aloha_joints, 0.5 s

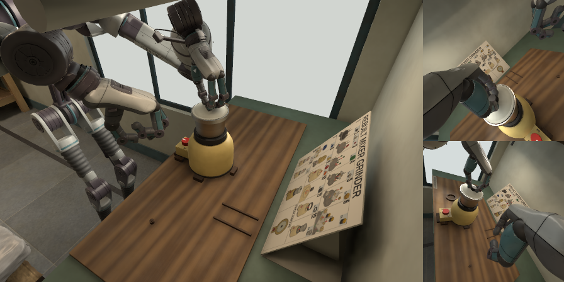R joints 134 60 -120 112 99 -42 2, 669 -218 291, 0 1 -100, 70 71 1, 5, tips 24 40 134, 26 77 136, 9 55 93. L joints 67 25 -37 115 38 -100 32, 689 43 272, 2 -1 -100, -95 32 -2, 16, tips 20 -41 152, 33 -76 154, 7 -78 154. Torso joints 518. Base. Camera 1026 -508 629, -40 67 -62, 87 50 -2
[1.168, 0.433, -0.641, 2.006, 0.656, -1.748, 0.557, 0.13, 0.020, -0.041, 0.152, 0.033, -0.076, 0.154, 0.007, -0.078, 0.154, 2.346, 1.051, -2.095, 1.950, 1.731, -0.741, 0.037, 0.04, 0.024, 0.040, 0.134, 0.026, 0.077, 0.136, 0.009, 0.055, 0.093, 0.518, 0.000, 0.000, 0.000]

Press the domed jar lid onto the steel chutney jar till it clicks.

[1.178, 0.429, -0.645, 2.000, 0.662, -1.770, 0.557, 0.01, 0.028, -0.086, 0.130, 0.030, -0.052, 0.144, 0.007, -0.055, 0.143, 2.356, 1.052, -2.090, 1.949, 1.734, -0.748, 0.036, 0.04, 0.024, 0.040, 0.134, 0.026, 0.077, 0.136, 0.009, 0.054, 0.092, 0.516, 0.000, 0.000, 0.000]
